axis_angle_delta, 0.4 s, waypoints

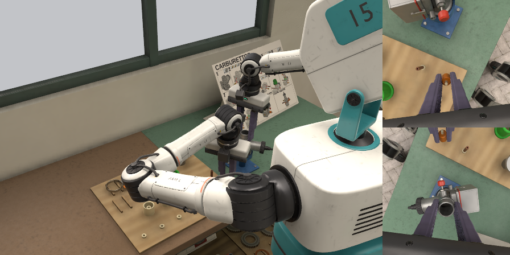R 544 -24 142, 0 0 -100, 85 53 0, 34. L 434 92 72, 14 -11 -98, -69 -72 -1, 18. Base. Camera -437 557 914, 78 -30 -55, -36 -93 1

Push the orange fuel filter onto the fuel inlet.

right position: 0.1 -0.1 0.0; rotation: 0.11 -0.99 0.13 0.2; gripper: 0.0
left position: 1.3 -1.2 1.1; rotation: -0.65 -0.76 0.07 25.9; gripper: 0.0
base: 0.0 0.0 0.0
